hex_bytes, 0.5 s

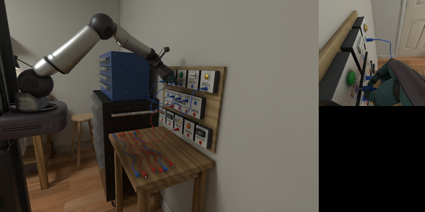R 102 74 951, 61 75 26, 26 12 -96, 1, tips 16 35 124, 16 57 126, 7 45 63, -10 43 56, -22 42 51. Base. Camera 456, 1 23 97, 100 -4 0

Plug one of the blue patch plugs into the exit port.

82B7F8841800800800FFF800800800800800800800800800800800800800800800800800800
